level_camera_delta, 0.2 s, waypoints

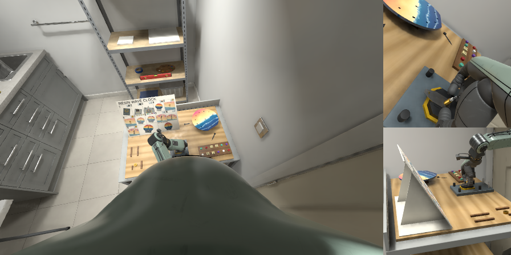R -96 922 385, 0 100 0, 99 0 15, 16, tips 22 31 129, 23 81 130, 8 52 89, -14 49 79. Base. Camera 968, 0 85 53, 100 0 0

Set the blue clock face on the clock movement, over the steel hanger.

R500487500500500500501t500500500i500500500m500500500r500500501 B500500500
